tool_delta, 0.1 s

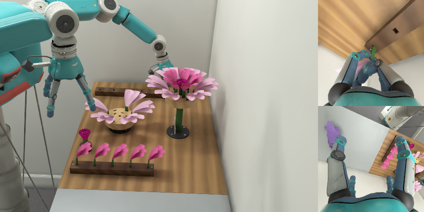R -213 499 838, 0 100 0, 43 0 90, 126, tips 0 -73 123, 72 0 123, 0 72 123, -72 0 123. L 84 868 1651, 28 96 -1, -96 28 4, 0, tips 0 -23 79, 10 0 123, 0 6 96, -9 0 123. Base. Camera 946, 2 52 85, 100 -4 0

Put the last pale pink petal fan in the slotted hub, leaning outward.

R501500500500500500500t500500500i500500500m500500500r500500500 L514526464502503512500t500499506i489500494m500507488r511500494 B500500500
